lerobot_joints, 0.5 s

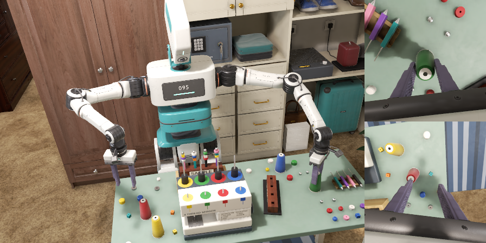R joints 113 56 -119 101 -79 79 -124, 465 -314 232, 1 0 -100, -27 -96 0, 61. L joints 81 70 -109 65 -80 64 -142, 439 575 68, 0 0 -100, 70 -71 0, 45. Torso joints 396. Base. Camera 1663 -105 1270, -84 5 -54, 11 99 -9
{"right_j1.pos": 113.3, "right_j2.pos": 56.0, "right_j3.pos": -119.0, "right_j4.pos": 100.7, "right_j5.pos": -79.4, "right_j6.pos": 78.5, "right_j7.pos": -124.1, "right_grip.pos": 48, "left_j1.pos": 81.4, "left_j2.pos": 69.9, "left_j3.pos": -109.4, "left_j4.pos": 65.2, "left_j5.pos": -80.3, "left_j6.pos": 63.9, "left_j7.pos": -141.8, "left_grip.pos": 35, "t1.pos": 396.0, "forward.pos": 0.0, "left.pos": 0.0, "turn_left.pos": 0.0}

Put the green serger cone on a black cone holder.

{"right_j1.pos": 113.3, "right_j2.pos": 56.0, "right_j3.pos": -119.0, "right_j4.pos": 100.7, "right_j5.pos": -79.4, "right_j6.pos": 78.5, "right_j7.pos": -124.1, "right_grip.pos": 48, "left_j1.pos": 87.3, "left_j2.pos": 73.4, "left_j3.pos": -107.3, "left_j4.pos": 69.6, "left_j5.pos": -83.3, "left_j6.pos": 71.1, "left_j7.pos": -140.0, "left_grip.pos": 27, "t1.pos": 396.0, "forward.pos": 0.0, "left.pos": 0.0, "turn_left.pos": 0.0}
